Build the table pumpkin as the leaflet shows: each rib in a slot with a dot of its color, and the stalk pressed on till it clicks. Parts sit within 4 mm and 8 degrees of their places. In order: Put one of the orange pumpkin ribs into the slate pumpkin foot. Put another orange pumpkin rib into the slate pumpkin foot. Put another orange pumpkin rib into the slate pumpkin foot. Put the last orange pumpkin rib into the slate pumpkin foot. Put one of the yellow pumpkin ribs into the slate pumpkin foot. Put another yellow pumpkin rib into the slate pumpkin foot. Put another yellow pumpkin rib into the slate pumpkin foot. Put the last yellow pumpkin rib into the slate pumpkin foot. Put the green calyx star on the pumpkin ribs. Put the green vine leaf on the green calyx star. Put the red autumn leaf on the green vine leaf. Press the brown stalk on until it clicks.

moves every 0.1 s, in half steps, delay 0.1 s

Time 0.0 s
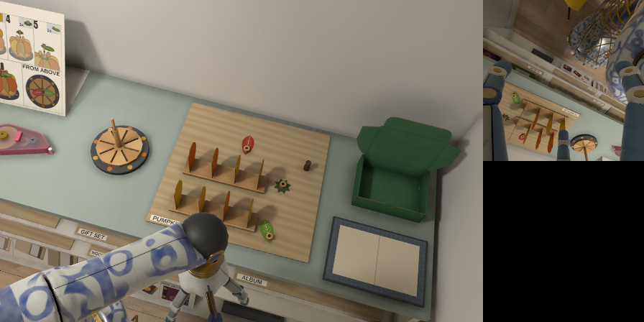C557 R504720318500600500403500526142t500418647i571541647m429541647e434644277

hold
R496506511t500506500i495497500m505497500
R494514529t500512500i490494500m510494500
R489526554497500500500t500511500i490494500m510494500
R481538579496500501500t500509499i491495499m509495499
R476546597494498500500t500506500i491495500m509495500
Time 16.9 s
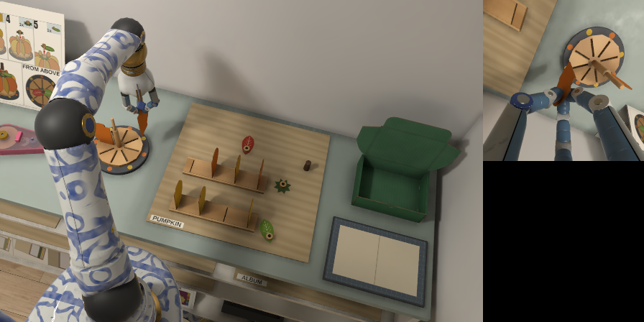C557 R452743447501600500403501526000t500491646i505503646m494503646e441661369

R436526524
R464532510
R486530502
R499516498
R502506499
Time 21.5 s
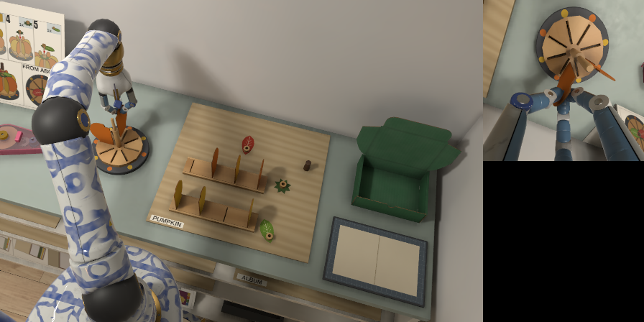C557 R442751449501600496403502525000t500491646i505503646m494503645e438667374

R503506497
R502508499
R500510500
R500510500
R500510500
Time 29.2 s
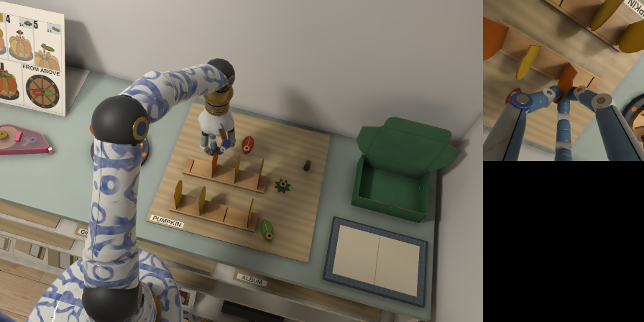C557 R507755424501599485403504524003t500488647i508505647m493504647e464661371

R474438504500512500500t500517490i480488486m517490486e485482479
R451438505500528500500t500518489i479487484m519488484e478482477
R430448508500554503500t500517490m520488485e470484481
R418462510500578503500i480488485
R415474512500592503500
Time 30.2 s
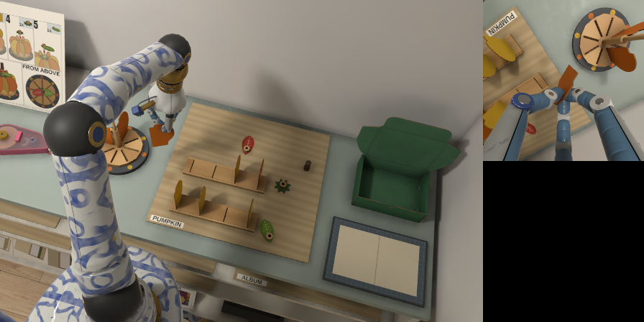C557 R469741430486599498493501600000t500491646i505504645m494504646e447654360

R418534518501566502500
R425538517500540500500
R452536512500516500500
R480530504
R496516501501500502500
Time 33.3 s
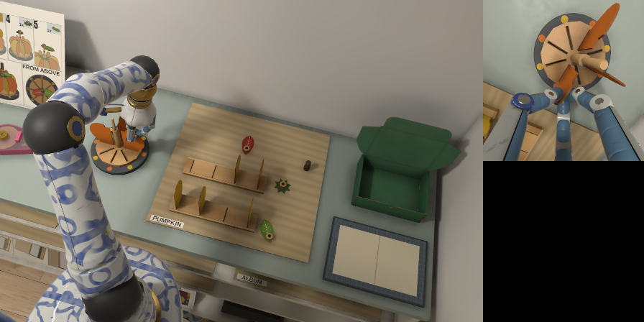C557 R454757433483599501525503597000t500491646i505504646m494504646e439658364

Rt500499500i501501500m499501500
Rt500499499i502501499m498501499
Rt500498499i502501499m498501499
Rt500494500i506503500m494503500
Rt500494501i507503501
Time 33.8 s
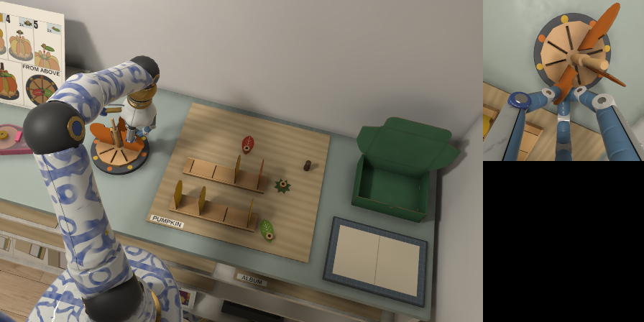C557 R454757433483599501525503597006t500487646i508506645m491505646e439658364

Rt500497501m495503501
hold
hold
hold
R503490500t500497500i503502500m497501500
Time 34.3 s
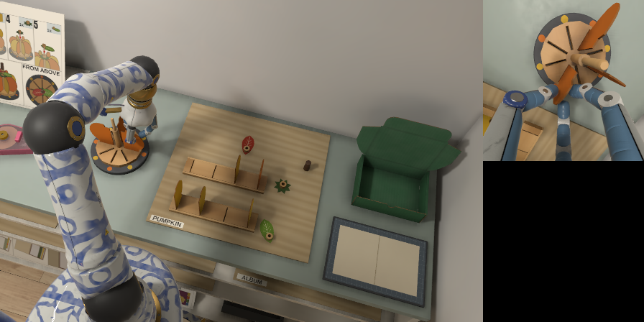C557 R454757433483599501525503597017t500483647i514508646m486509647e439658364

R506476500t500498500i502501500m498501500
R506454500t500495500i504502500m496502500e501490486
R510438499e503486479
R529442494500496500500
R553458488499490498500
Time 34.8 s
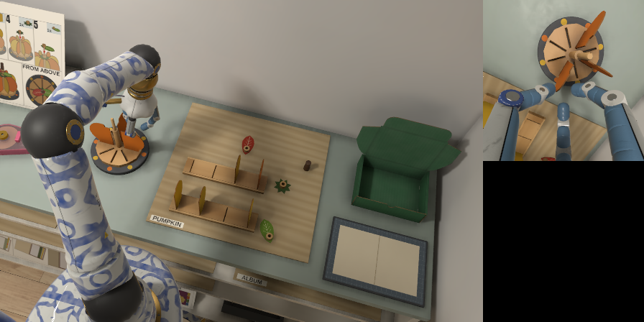C557 R457745433483599501524503597027t500478647i518511646m482511647e441655361

R585478482500472497500
R609492480500450494500
R622500476501430492500
R622506476502416490500e544508523
R624510475504408489500
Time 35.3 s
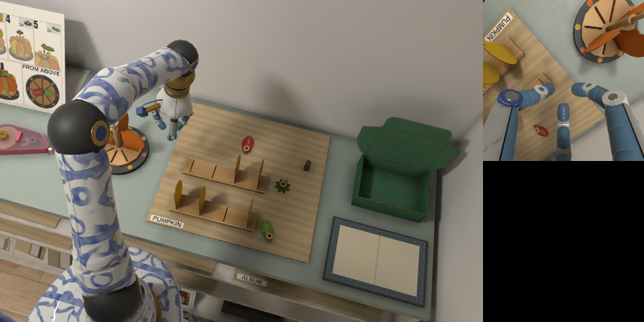C557 R485743427489599494474503597028t500478647i519511646m481511647e453655364

R624512475505408490500
R622512474508410491500
R621512475509410492500
R621512475509416492500
R617512476508430493500
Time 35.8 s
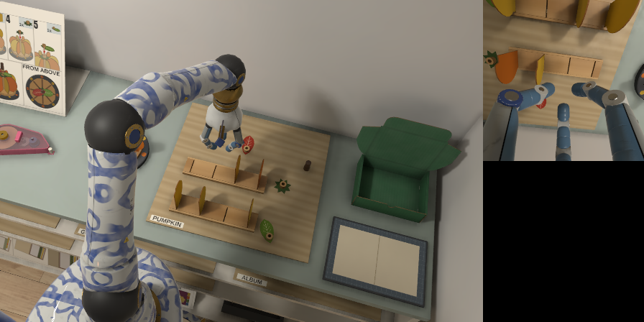C557 R518747420501600496412503547028t500478647i519511646m481511647e468655364

R605508478506452495500e548512504
R585506482506474498500e539514509
R559506489503488497500
R539504493
R517502496
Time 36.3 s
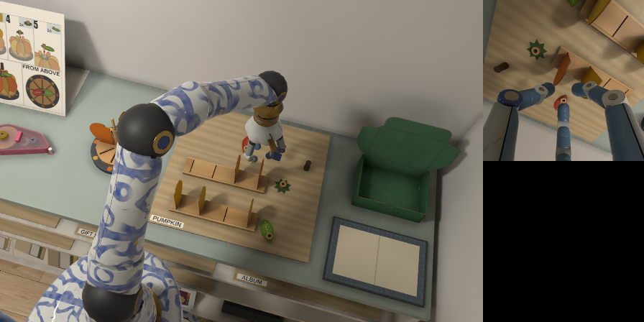C557 R538748416504600499403504524028t500478647i519511646m481511647e478659366

R506500498
R500500500500500500500
hold
hold
R497508500
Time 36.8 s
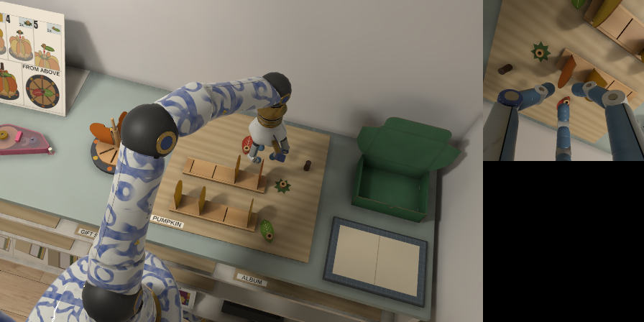C557 R539749415504600499403504524028t500478647i519511646m481511647e478659366

R497520500500502500500
R497526500
R497526500t500504500i498499500m502499500
R500526500t500506500i496498500m504497500
R500526500t500506500
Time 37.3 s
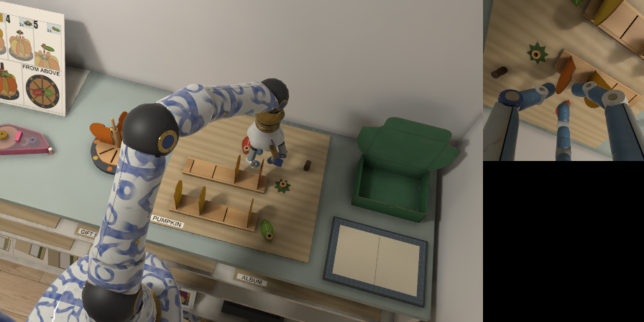C557 R539755415504600499403504525023t500481647i517510647m483510647e479660368

R502524499t500506500i496498500m505497500
R503520500t500506500i496497500m505498500
Rt500506500i496497500m505498500
R500504500t500506500i496497500m505497500
Rt500506500i495498500m505497500
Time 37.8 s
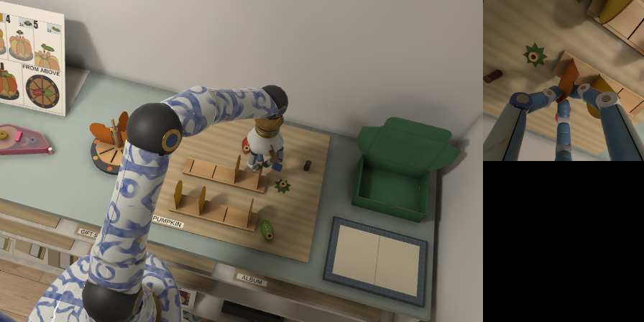C557 R539759415504600499403504524008t500490647i512506647m489506647e480662369

Rt500501500i495498500m505497500
R500498500t500500499i500500499m506496499
R500492500t500506497i496497497m505496497
R500480500t500514494i489492493m511492492
R500462500t500520490i482488488m517489487
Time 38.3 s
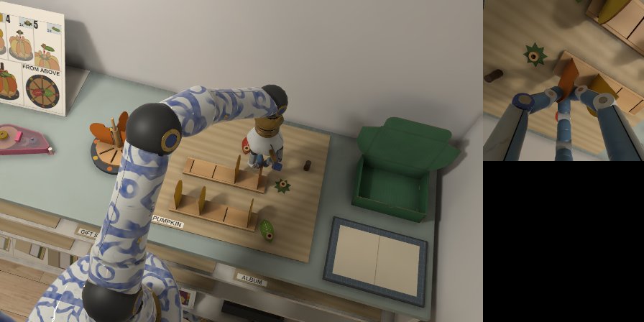C557 R539757415504600499403504525001t500492647i508506646m494505647e479661368

R497444500500502500500t500520488i481487486m519486484
R492418499500508500500i481487486m520486484
R480398496498520501500t500518489
R458398491497542500500m519487485e458470470
R434412488497564500500e446468468
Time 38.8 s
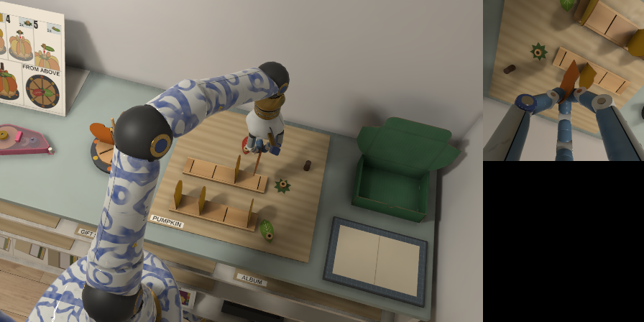C557 R534735415504600499409504540000t500493647i506506645m495505646e474654361

R413442485498582501500e443470462
R406472480500594503500e445472458
R405496482498596501500
R405508484498598501500
R405516487498598501500
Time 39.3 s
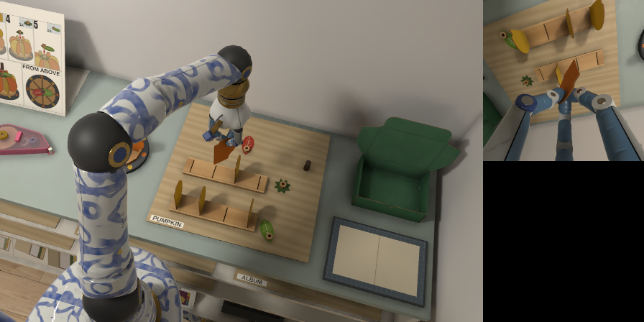C557 R510728411502600498468503595000t500493647i506506645m495506646e460647350

R406516489498596501500
R407516493500596500500e466490466
R405518494500598500500e465492472
R405518500500598500500
R407516506500598500500
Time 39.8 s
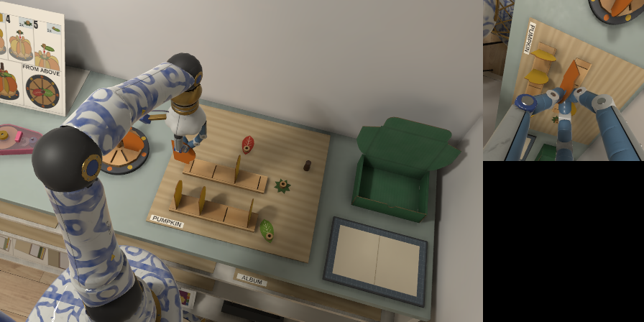C557 R485733409500600498554501584000t500493647i506506645m495506646e451644341

R408516510500596500500
R408518513500596500500e456508498
R404518517500598500500e441514506
R401520520499594498500
R392526527499586498500
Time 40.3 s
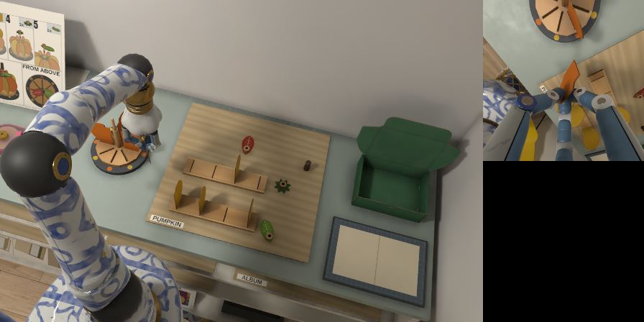C557 R459738413500600499599500511000t500493647i506506645m495506646e438647341

R388532533499572498500
R404540533500548500500
R428546530501524502500
R463542521
R488534510
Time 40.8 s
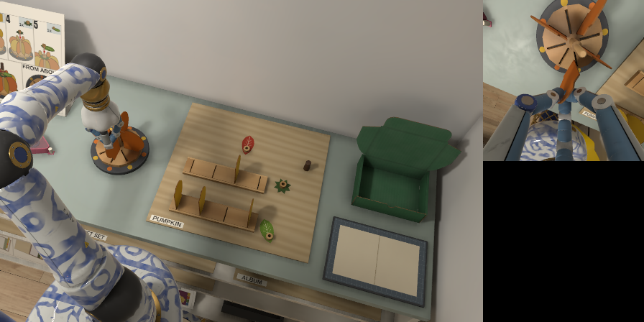C557 R438748421501600499596499473000t500493647i506506645m495506646e422656348

R500518503
R503506500
hold
hold
hold
R500500500
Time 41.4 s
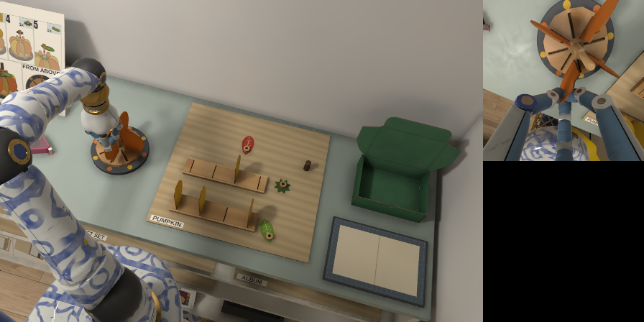C557 R437750422500600500597500474000t500493647i506506645m495506646e422656349

R498502501501502502500
R497504503503502503500i482487486m518486485
R497506503504502505500
R497506505505502506500
R497508505505500506500
R498510501
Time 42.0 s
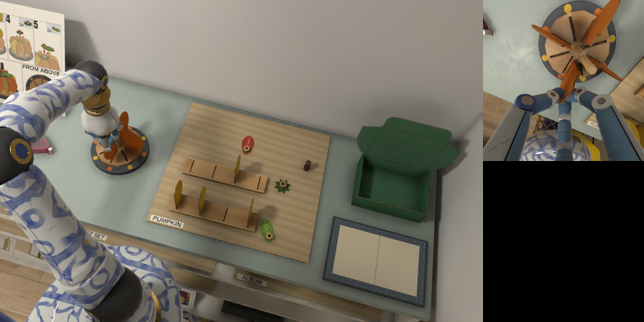C557 R437752423497600503596504472000t500493647i506505645m495505646e423656349

R500510500
R500510500
R500510500
R500510500
R500510500e491508505
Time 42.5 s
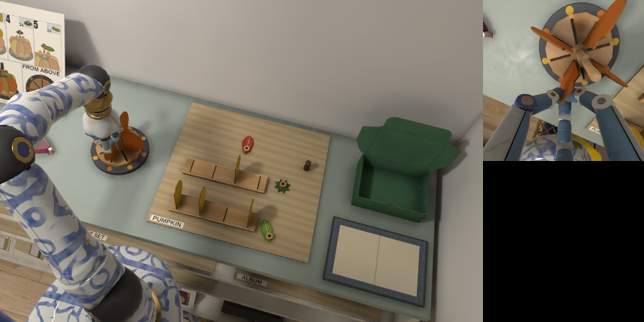C557 R436755423496600503596505473000t500493647i506505645m495505646e422656350

R500510500
R499508498
hold
hold
Rt500514492i486490490m515490489
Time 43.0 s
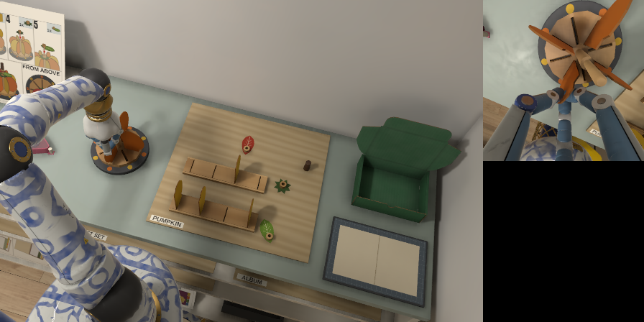C557 R436756423496600504596505473000t500493647i506506645m494506646e421657350

Rt500505498i495497497m505496497
Rt500499500i501500500m499500500
Rt500499500i501500500m499500500
Rt500498500i502501500m499500500
Rt500498499m498501499
Rt500494499i505502500m495502499
Rt500491499i507502501m492503500
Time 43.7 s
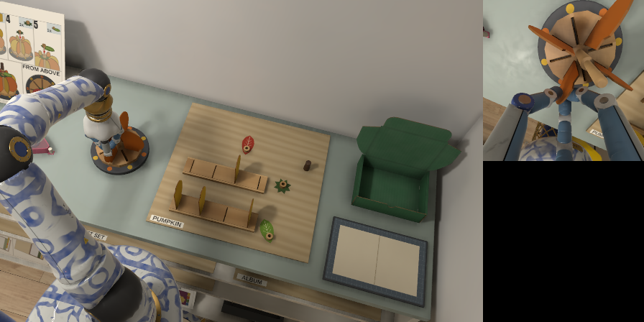C557 R436757423496600504596505473007t500489647i509507645m492507646e421657350

Rt500494500i505501501m493502501
Rm496501501
Ri501500500
Ri501500500
hold
Rm500499500
hold
R502498499t500498500i503502500m497501500
R505490496
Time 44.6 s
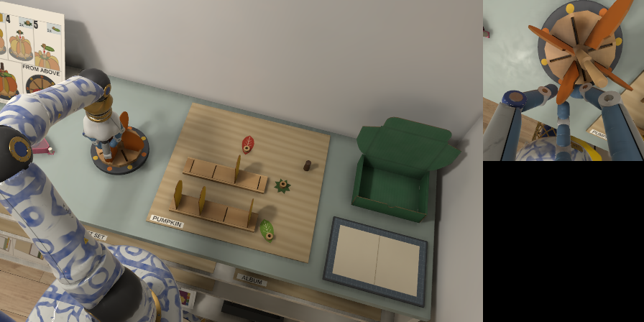C557 R436757423496600503596505473019t500482647i515509646m485509647e421657350

R506476495t500498500
R503454495t500497500i503501500m497502500
R503438495
R522442489
R547460481497500500500
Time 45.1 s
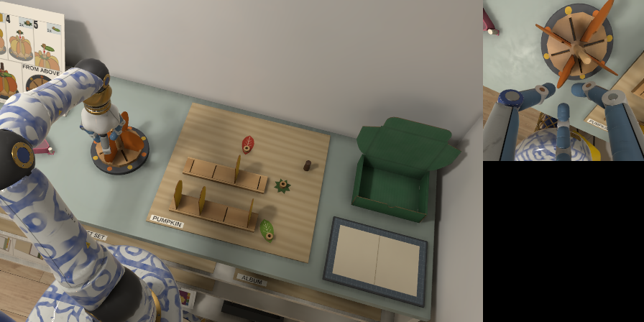C557 R439745421496600504596505473027t500478647i519510646m481511647e426652344

R577480470492500499500
R599494462486498499500
R612506459483498499500e528498523
R615512456482498500500e524506534
R617514455480498499500
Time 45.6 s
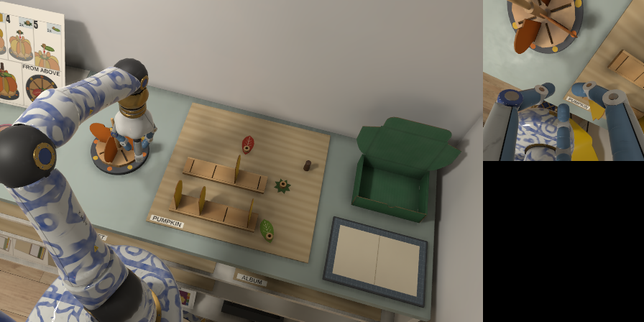C557 R465744410496600492596502473028t500478647i519511646m481511647e435650348

R617516455480496499500
R614516457482496497500
R608516460485498497500
R593514464487500498500
R576512472
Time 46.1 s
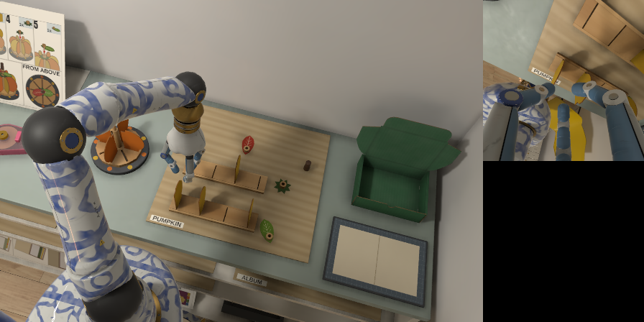C557 R494748398497597476597497475028t500478647i519511646m481511647e444654360

R552508481
R534504487
R518502493
R506500498499498498500
hold
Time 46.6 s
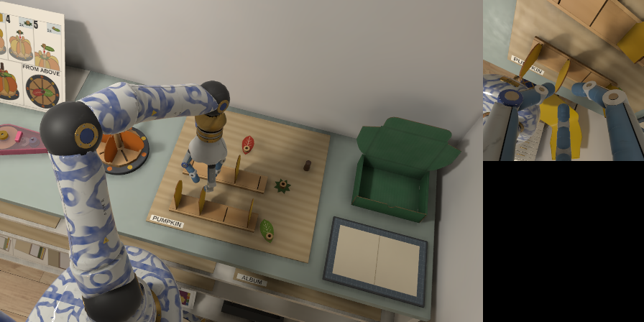C557 R502749395497597475597497476028t500478647i519511646m481511647e448655362

hold
R500514503502502499500
R500528506t500503500i498499500m502499500
R500534506t500506500i496498500m504497500
R500534503502500499500
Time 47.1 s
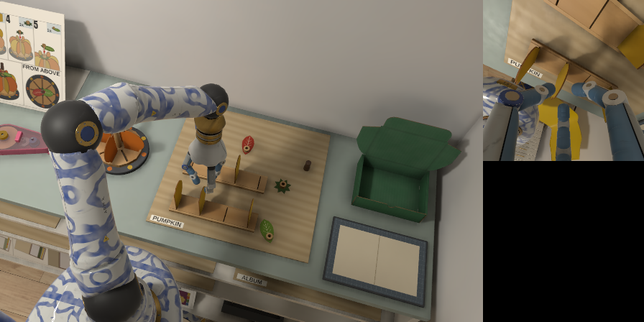C557 R502754396498597476597496475024t500481647i518510646m482510647e447657365

R498532501t500506500i496498500m504497500
R496526501t500506500i496498500m505498500
R498516501t500506500i496498500m505498500
R500506500t500506500i496498500m505498500
Rt500506500i496498500m505497500
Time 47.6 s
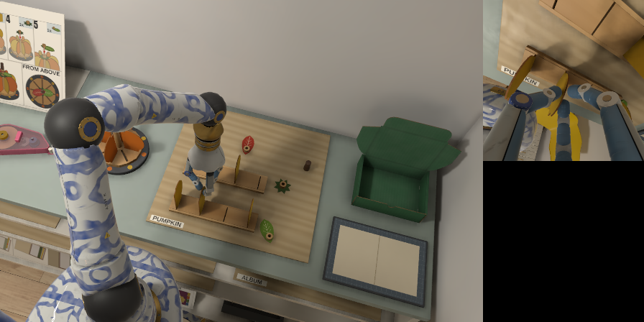C557 R502760396499597476597495475009t500490647i512507646m489507647e447659367

Rt500506500i496498500m505497500
R500498500t500500499i496497500m505496499
R500490500t500505498i496497498m505496497
R500480500t500512493i488493492m512491491e492496494
R499464498t500519489i482489487m517488487
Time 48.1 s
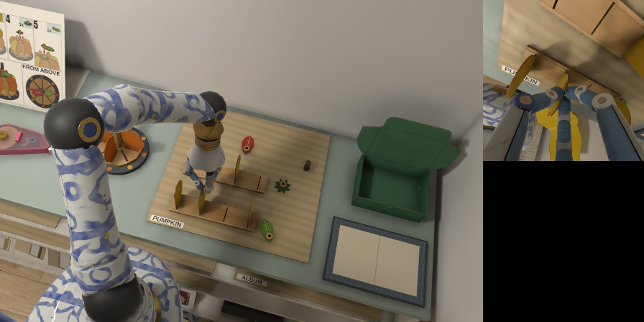C557 R502757396499597476597495475002t500492647i508506646m494506646e447658366

R496446501t500520488i482488486m518487486
R488424505499496498500m516487487
R477406510499486498500t500518489i485487488
R450402519500470500500
R424408528498452501500
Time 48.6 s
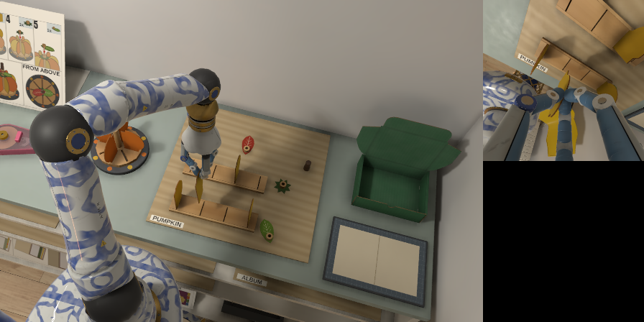C557 R496737399502597477599495486000t500493647i506506645m495506645e445651354

R407426536498432501500i483488487m518487486e481478448
R396440542498418501500e482484455
R391454542497412503500e486490465
R392464540497410503500e486494475
R392468540498410504500e484498482
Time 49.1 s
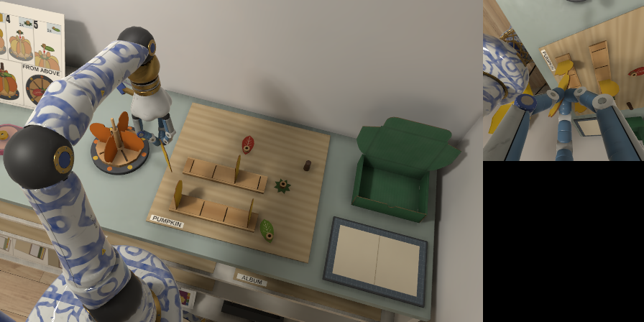C557 R469722409517597482583496556000t500493647i506506645m495506645e440646343

R391468542498412504500
R391472542497412503500
R390478544498412501500
R393494542500412503500
R401516541498416504500
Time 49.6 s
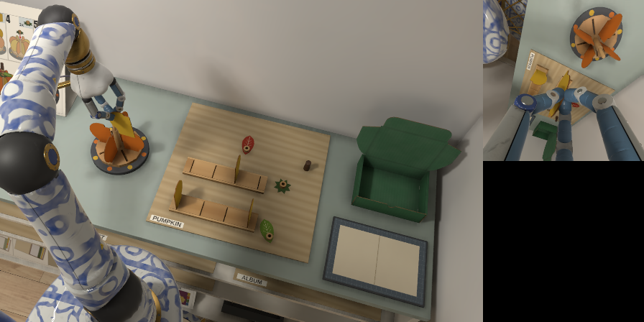C557 R440716421525597498514499599000t500493647i506506645m495506645e435648342

R415546536498422501500
R434574531498430501500
R462598520500442503500
R482612516501456502500e481514514
R497604508501474502500e479516515
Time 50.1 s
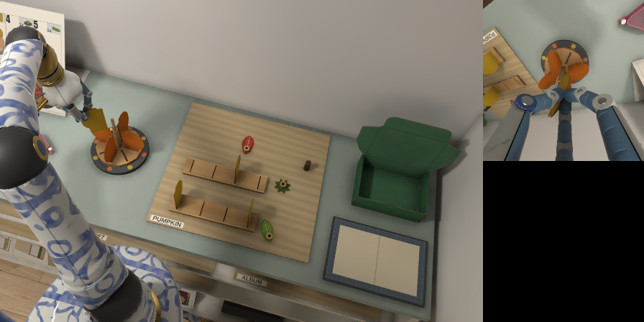C557 R424736429523597510456501590000t500493647i506506645m495506645e429652347

R503586503501488502500
R506560500
R504538499
R502518499
hold
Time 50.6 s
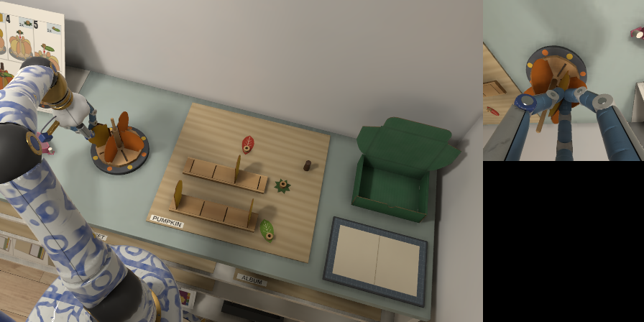C557 R425751430522597512451500587000t500493647i506506645m495506645e426655350

hold
hold
R502502499497500500500
R503504497496500498500
R503506497495500497500
R503506497495500497500
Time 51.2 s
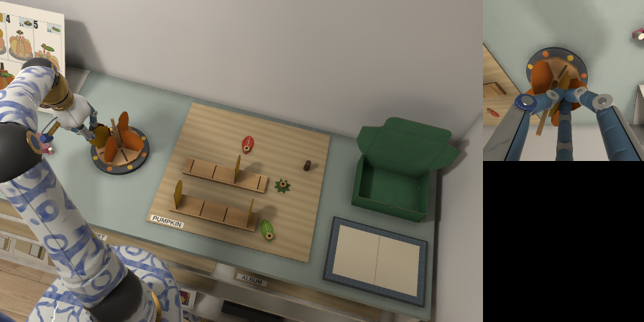C557 R425752429522597510451503587000t500493647i506506645m495506645e425656351

R503508497495500497500
R502508499
R500510500
R500510500
R500510500
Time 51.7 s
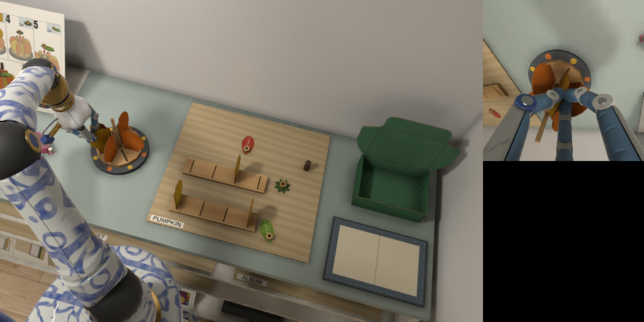C557 R426754429524597507451506587000t500493647i506506645m495506645e424657353

R500508500
R500508500
R500508500
R500510500
R500510500
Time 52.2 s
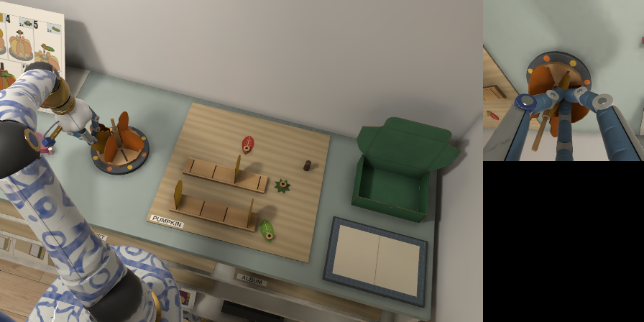C557 R426756429524597507451506587000t500493647i506506645m495506645e423658353

R502508499
hold
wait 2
R499500498t500509495i491494494m509493494
Rt500499500i499500500m501500500
Ri501500500m499500500
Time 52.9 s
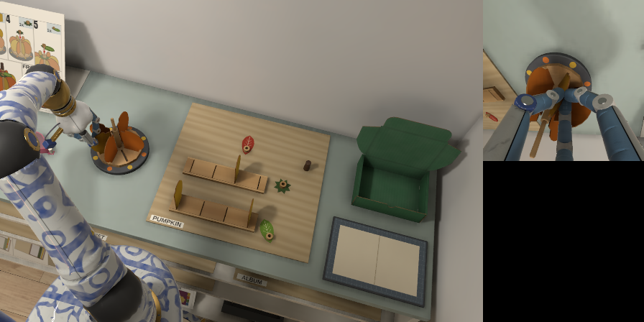C557 R425758428524597507451506587000t500493647i506506645m495506645e423658353

Rt500499500i501501500m499501500
Rt500499499i502501499m498501499
Rt500498499i502501499
Rt500493499i505502500m495501500
R500500500i505501501m494501501
Rt500496500
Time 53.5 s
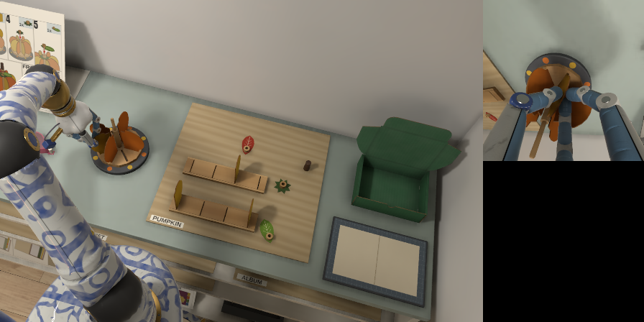C557 R425758428524597507451506587010t500487646i511508645m491508645e423658353

R493498501t500498500i502500501
R489492499t500496500i504501501m496502500
R489484499m496502501
R492474497i503502501
R495456497t500497500i504502500m496502500
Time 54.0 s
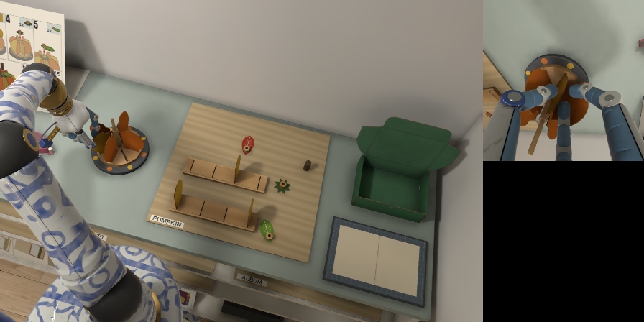C557 R423756428524597507451506587021t500481646i516509646m484510646e423657352

R500442497m497501500
R521446490501498502500
R544460481500494503500
R575478467494480511500
R598492460487466516500
